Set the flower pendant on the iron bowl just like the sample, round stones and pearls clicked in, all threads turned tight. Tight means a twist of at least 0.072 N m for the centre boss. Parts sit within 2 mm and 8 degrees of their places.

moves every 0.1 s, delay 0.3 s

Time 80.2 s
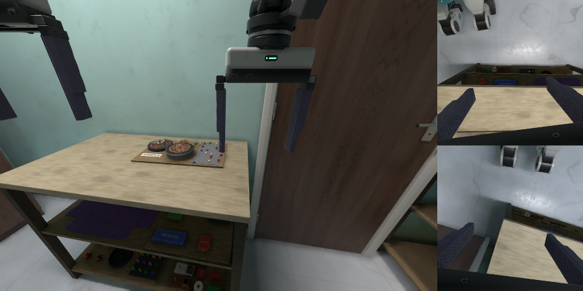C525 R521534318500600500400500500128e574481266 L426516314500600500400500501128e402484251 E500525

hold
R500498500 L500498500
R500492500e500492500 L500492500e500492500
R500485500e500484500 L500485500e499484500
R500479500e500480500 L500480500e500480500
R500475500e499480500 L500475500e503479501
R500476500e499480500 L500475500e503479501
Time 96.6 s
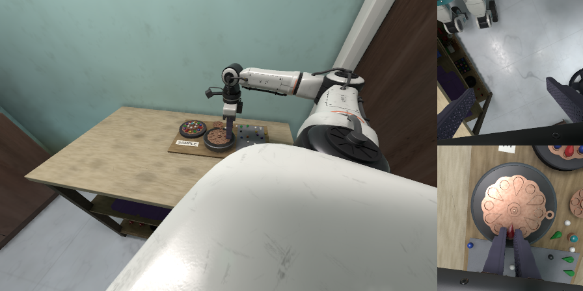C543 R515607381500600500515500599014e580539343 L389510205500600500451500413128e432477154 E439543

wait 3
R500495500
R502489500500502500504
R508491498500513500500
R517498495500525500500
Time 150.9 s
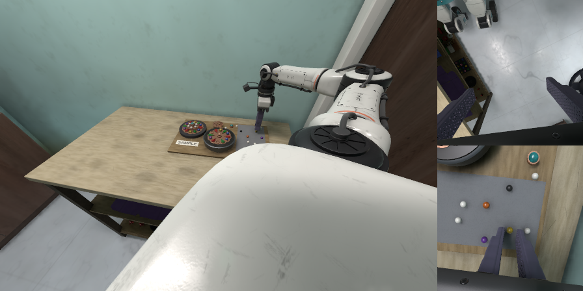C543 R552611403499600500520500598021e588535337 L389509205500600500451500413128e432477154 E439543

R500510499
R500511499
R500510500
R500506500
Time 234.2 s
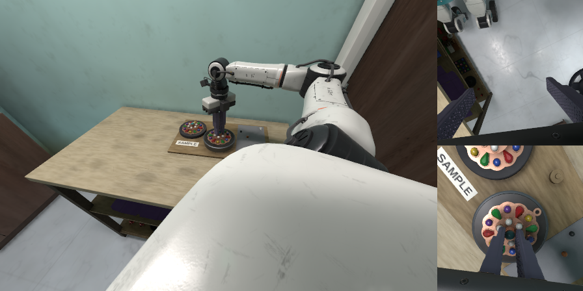C543 R504603382500600500591500541019e570535349 L389510205500600500451500413128e432477154 E439543

R500500500500554500500
R500500500500555500500
R500500500500555500500
R500500500500554500500
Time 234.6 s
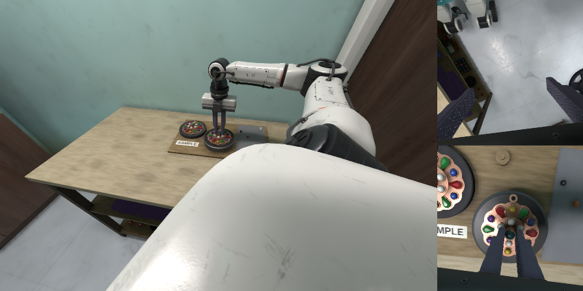C543 R503603382500600500591500459019e571535349 L389510205500600500451500413128e432477154 E439543

R500500500500553500500
R500500500500545500500
R500500500500535500500
R500500500500520500500
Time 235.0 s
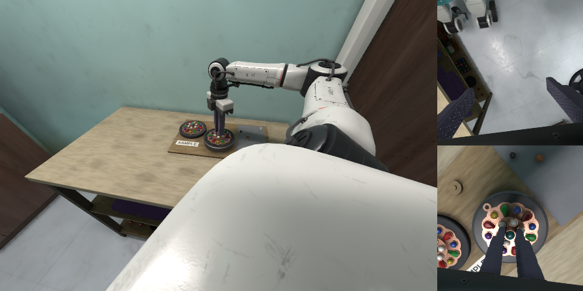C543 R503603382500600500531500405019e571535349 L389510205500600500451500413128e432477154 E439543

hold
hold
R500500500500500500510
R500500500500500500508
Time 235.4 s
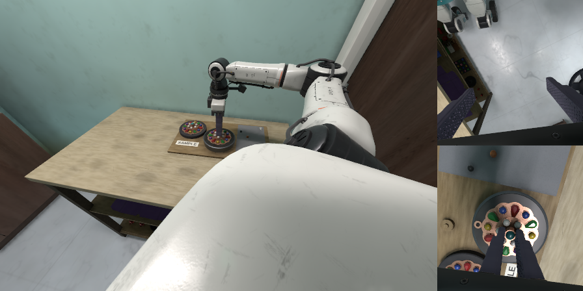C543 R503603382500600500488500401019e571535349 L389510205500600500451500413128e432477154 E439543

hold
hold
hold
hold
R500500500500496500500
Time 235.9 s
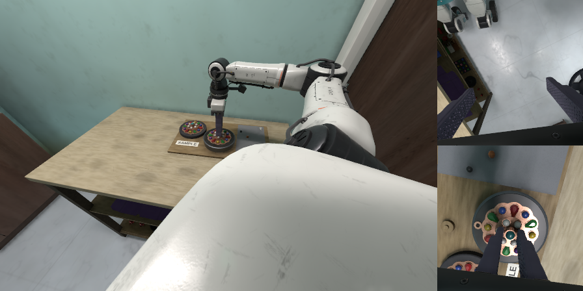C543 R503603382500600500488500401027e571535349 L389510205500600500451500413128e432477154 E439543

R500500500500475500500
R500500500500454500500
R500500500500445500500
R500500500500443500500
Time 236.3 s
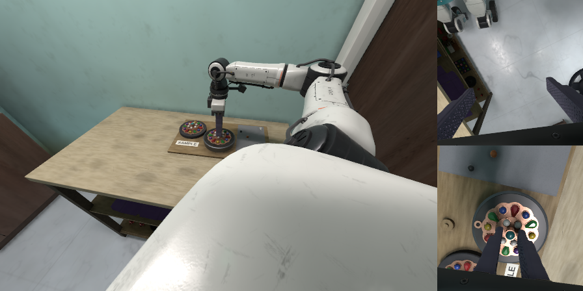C543 R503603382500600500505500400027e571535349 L389510205500600500451500413128e432477154 E439543

R500500500500443500500
R500500500500443500500
R500500500500443500500
R500500500500443500500
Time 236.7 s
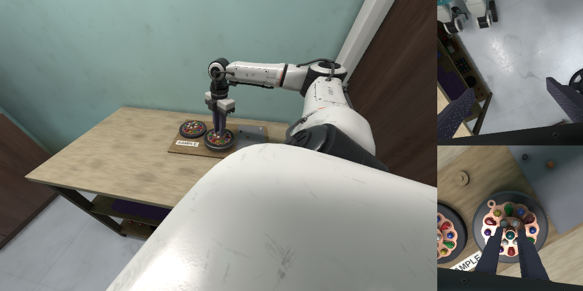C543 R503603382500600500579500438027e571535349 L389510205500600500451500413128e432477154 E439543

R500500500500443500500
R500500500500443500500
R500500500500444500500
R500500500500444500500
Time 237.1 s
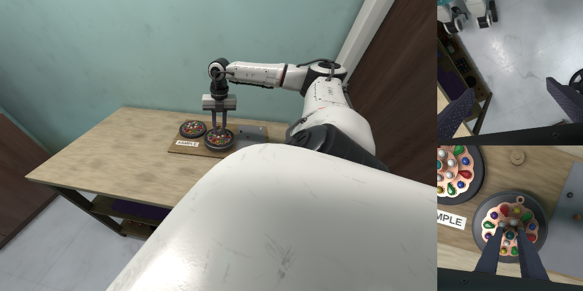C543 R504603382500600500598500521027e571535349 L389510205500600500451500413128e432477154 E439543

R500500500500443500500
R500500500500444500500
R500500500500453500500
R500500500500464500473
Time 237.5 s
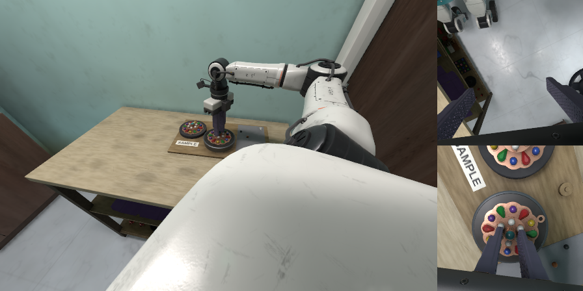C543 R504603382500600500546500589027e571535349 L389510205500600500451500413128e432477154 E439543

R500500500500480500500
hold
hold
R500500500500500500500
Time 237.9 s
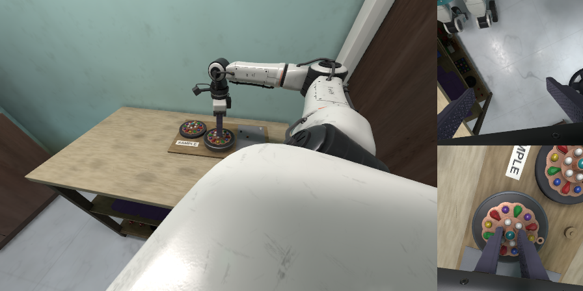C543 R503603382500600501493499600027e571534349 L389510205500600500451500413128e432477154 E439543

hold
R500500500500504500500
R500500500500524500500
R500500500500544500500
R500500500500553500500
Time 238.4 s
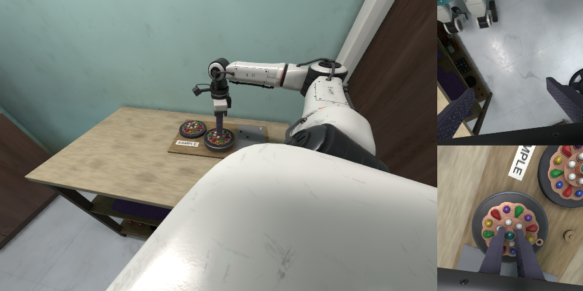C543 R503603382500600500493500600019e571535349 L389510205500600500451500413128e432477154 E439543

R500500500500555500500
R500500500500555500500
R500500500500555500500
R500500500500555500500
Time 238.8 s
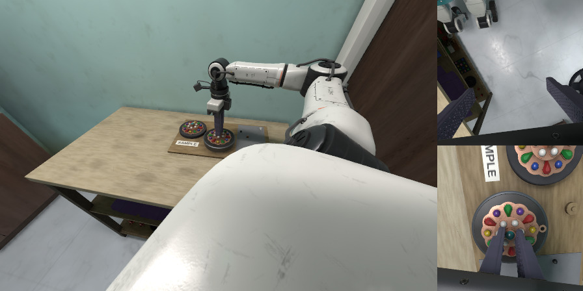C543 R503603382500600500556500583019e571535349 L389510205500600500451500413128e432477154 E439543

R500500500500555500500
R500500500500555500500
R500500500500555500500
R500500500500555500500
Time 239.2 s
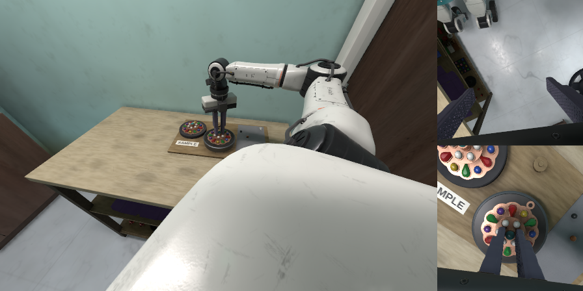C543 R503604382500600500599500512019e570535349 L389510205500600500451500413128e432477154 E439543

R500500500500554500500
R500500500500546500500
R500500500500535500500
R500500500500520500500
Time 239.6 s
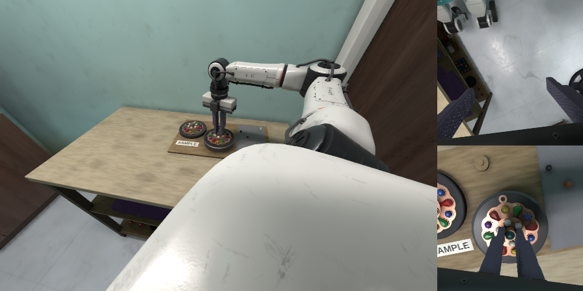C543 R503604382500600500575500434019e571535349 L389510205500600500451500413128e432477154 E439543

hold
hold
R500500500500500500510
R500500500500500500509
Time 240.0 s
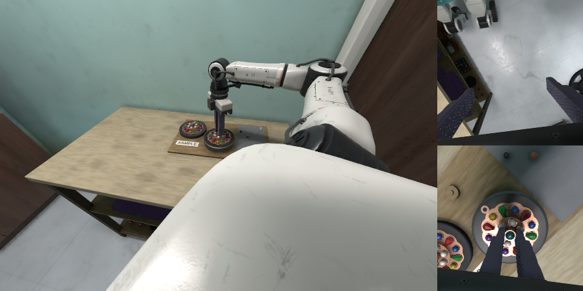C543 R503604382500600500540500408018e571535349 L389510205500600500451500413128e432477154 E439543

hold
hold
hold
hold
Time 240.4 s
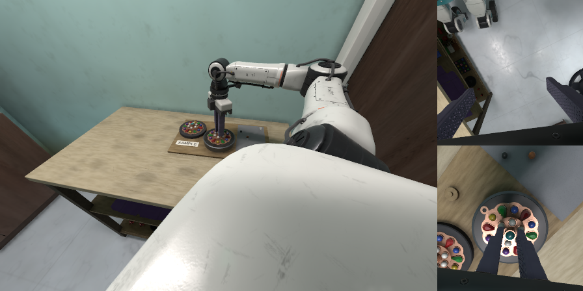C543 R504604382500600500540500408027e571535349 L389510205500600500451500413128e432477154 E439543

R500493500
R500485499500500500540
R501474495500500500540
R503465491500500500540
R505461486500500500540
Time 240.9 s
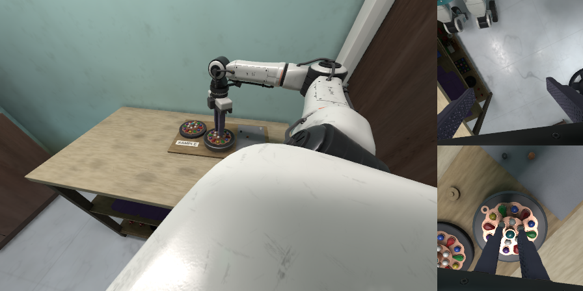C543 R503600382500600500540500408027e571534349 L389510205500600500451500413128e432477154 E439543

R506464482500500500540
R506470482500500500540
R505477484499500499540
R504484488499500500538
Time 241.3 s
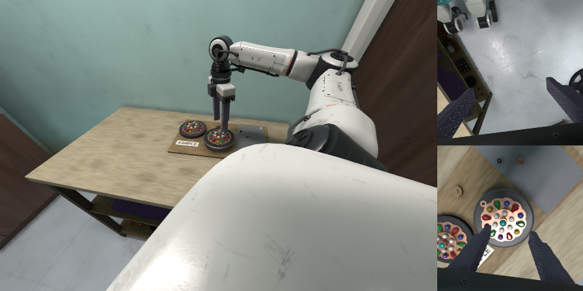C543 R505584376500600500540501408068e574527347 L389510205500600500451500413128e432477154 E439543

R503490492
R501495496
R500499499
hold
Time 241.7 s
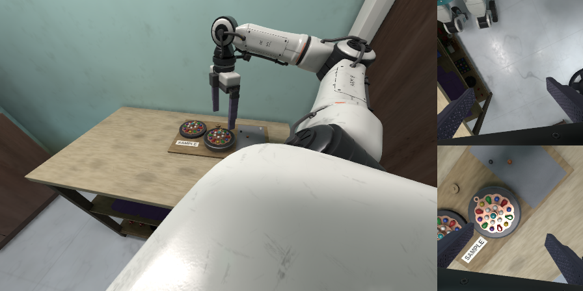C543 R507576371500600500540500408128e576523344 L389510205500600500451500413128e432477154 E439543

hold
R499506504500491500460
R497514508500481500460
R495524513500471500460
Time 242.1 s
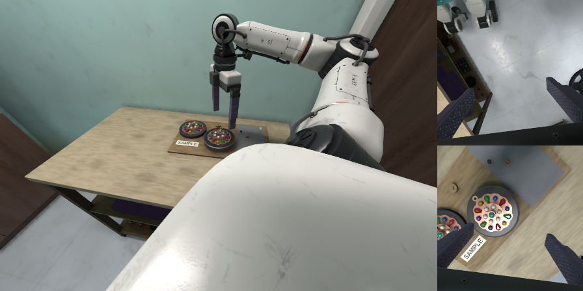C543 R507576371500600500540500408128e576523344 L389510205500600500451500413128e432477154 E439543

R495531517500461500500
R494536519501457500460
R494536518501458500460
R495528514501468500460
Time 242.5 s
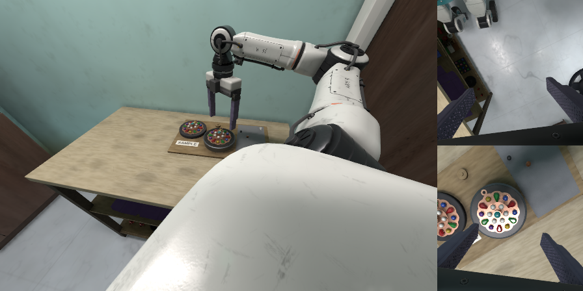C543 R505586376500600499575499434090e574528347 L389510205500600500451500413128e432477154 E439543

R497519509501480500460
R499512504501490500500
R500509501
R500509500
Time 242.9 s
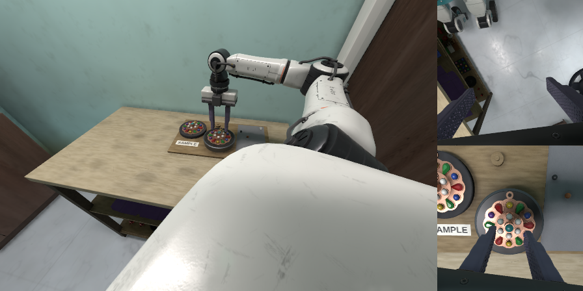C543 R504599382500600500597500477031e570535349 L389510205500600500451500413128e432477154 E439543

R500509500
R500506500
R500502500500500501468
hold
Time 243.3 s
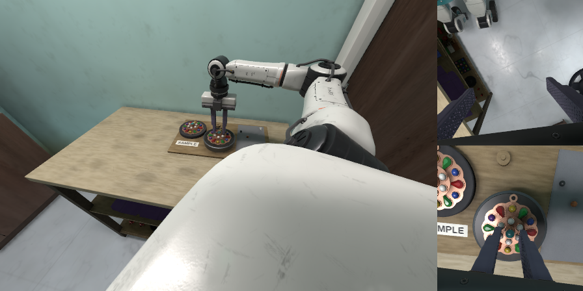C543 R504603382501600500598499480032e570535349 L389510205500600500451500413128e432477154 E439543

R500500500500500500500
hold
hold
hold
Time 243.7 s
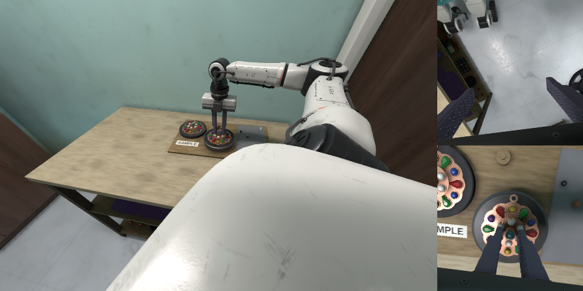C543 R503603382500600500598500480019e571534349 L389510205500600500451500413128e432477154 E439543

R500500500500504500500
R500500500500522500500
R500500500500542500500
R500500500500551500500
R500500500500551500500
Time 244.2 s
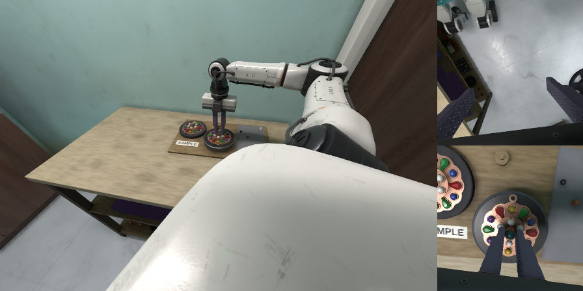C543 R503603382500600500594500466019e571534349 L389510205500600500451500413128e432477154 E439543

R500500500500544500500
R500500500499534500500
R500500500499519500500
hold
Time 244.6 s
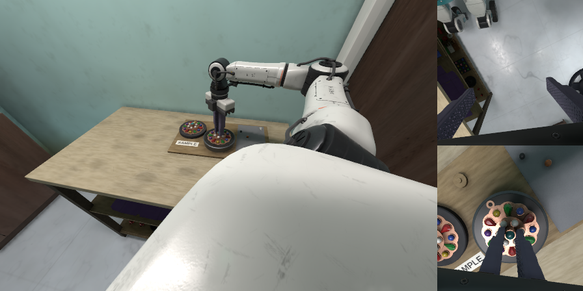C543 R503603382500600500547501412019e571534349 L389510205500600500451500413128e432477154 E439543

hold
R500500500500500500510
R500500500500500500508
hold
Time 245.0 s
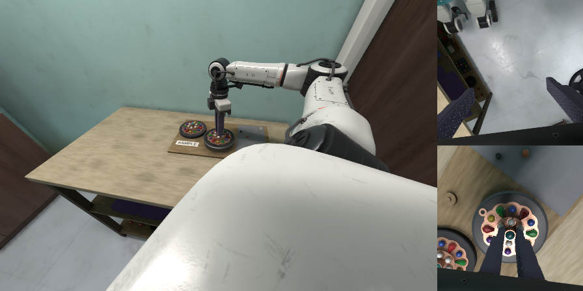C543 R503603382500600500532500405019e571535349 L389510205500600500451500413128e432477154 E439543

hold
hold
hold
hold
hold
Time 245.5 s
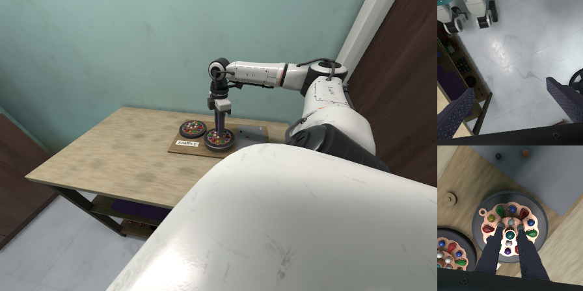C543 R503603382500600500532500405027e571535349 L389510205500600500451500413128e432477154 E439543

R500500500500500500473
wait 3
R500500500500504500500
R500500500500512500500
R500500500500513500500
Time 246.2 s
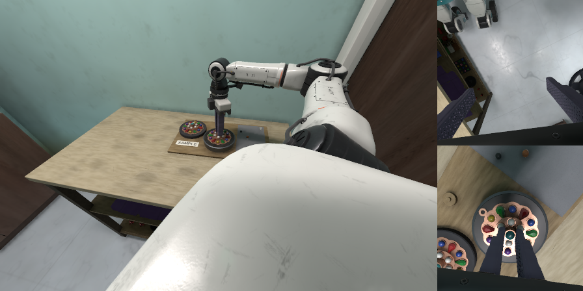C543 R503603382500600500532500405019e571534349 L389510205500600500451500413128e432477154 E439543

hold
hold
R500500500500500500510
R500500500500500500509
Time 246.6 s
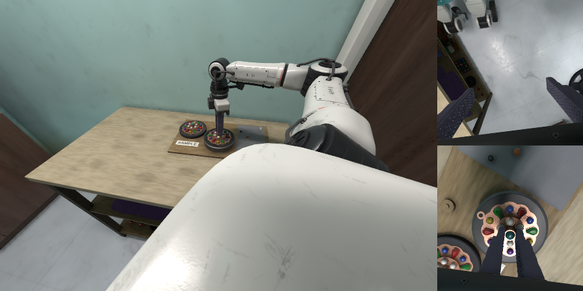C543 R503603382500600500519500402019e571534349 L389510205500600500451500413128e432477154 E439543

hold
hold
hold
hold
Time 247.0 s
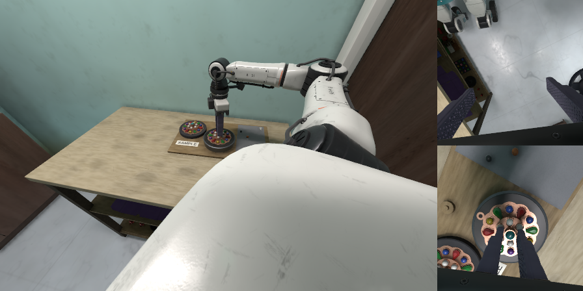C543 R503603382500600500519500402027e571534349 L389510205500600500451500413128e432477154 E439543

R500494500
R500485499500500500540
R502473495500500500540
R503465491500500500540
R505462486500500500540
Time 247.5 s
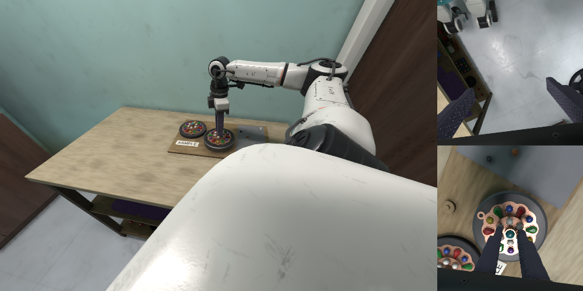C543 R503600382500600500519500402027e571534349 L389510205500600500451500413128e432477154 E439543

R506464483500500499540e507488495
R506470482500500499540e505491496
R505477484499500500540e507492495
R504484488499500500540
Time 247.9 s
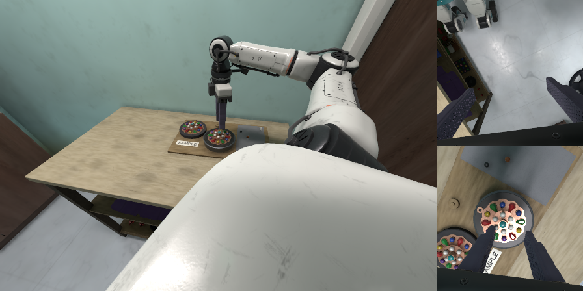C543 R505584377500600500519500402068e574528347 L389510205500600500451500413128e432477154 E439543

R503490491500500500529
R501496495
R500499499
R500500500499500500500
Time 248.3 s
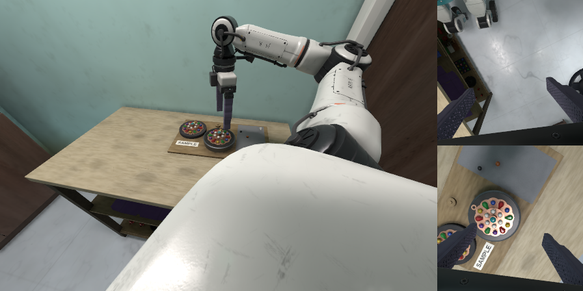C543 R507576371500600501519501402128e576525345 L389510205500600500451500413128e432477154 E439543

hold
hold
hold
hold
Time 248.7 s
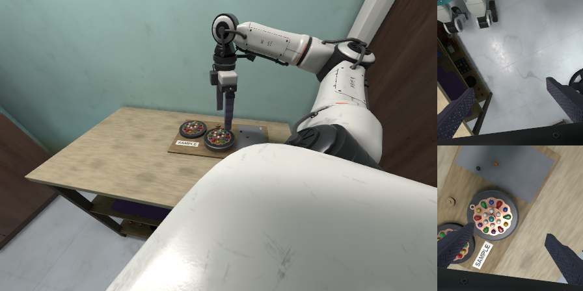C543 R507576370500600500518500402128e576525345 L389510205500600500451500413128e432477154 E439543

hold
hold
hold
hold
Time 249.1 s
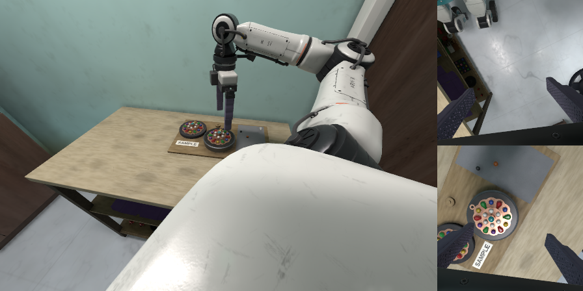C543 R507576370500600500518500402128e576525345 L389510205500600500451500413128e432477154 E439543

hold
hold
hold
hold
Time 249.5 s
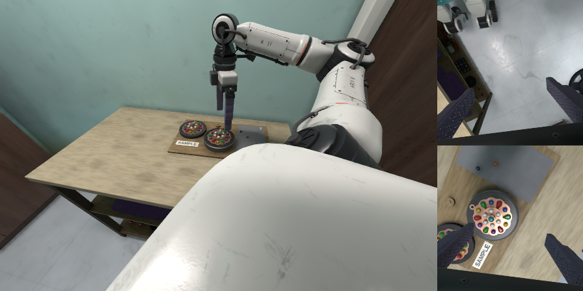C543 R507576370500600500518500402128e576525345 L389510205500600500451500413128e432477154 E439543

done
